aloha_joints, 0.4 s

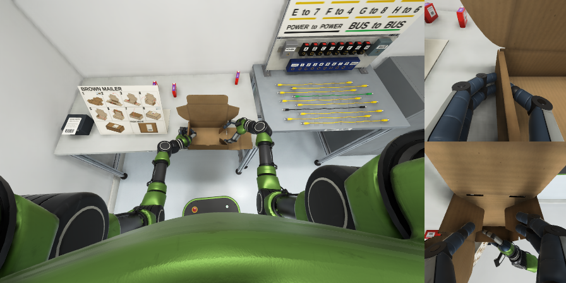R joints 9 -1 87 54 -53 164, 525 -126 843, 3 69 -73, -100 -2 -7, 70, tips 0 -44 145, 12 43 147, -12 43 147. L joints -2 -4 77 73 -51 19, 585 101 812, 83 -18 -52, -20 -98 1, 4, tips 0 17 143, 12 -4 146, -12 -3 147. Torso joints 695. Base. Camera 93 -6 1678, 42 -4 -91, -8 -100 0
[-0.033, -0.062, 1.349, 1.279, -0.897, 0.334, 0.03, 0.000, 0.017, 0.143, 0.012, -0.004, 0.146, -0.012, -0.003, 0.147, 0.163, -0.016, 1.521, 0.936, -0.924, 2.854, 0.56, 0.000, -0.044, 0.145, 0.012, 0.043, 0.147, -0.012, 0.043, 0.147, 0.695, 0.000, 0.000, 0.000]

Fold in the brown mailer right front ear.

[-0.029, -0.063, 1.334, 1.306, -0.894, 0.287, 0.00, 0.000, -0.006, 0.131, 0.012, 0.016, 0.134, -0.012, 0.015, 0.138, 0.285, -0.009, 1.688, 0.809, -1.146, 2.916, 0.64, 0.000, -0.049, 0.145, 0.012, 0.048, 0.147, -0.012, 0.048, 0.147, 0.694, 0.000, 0.000, 0.000]
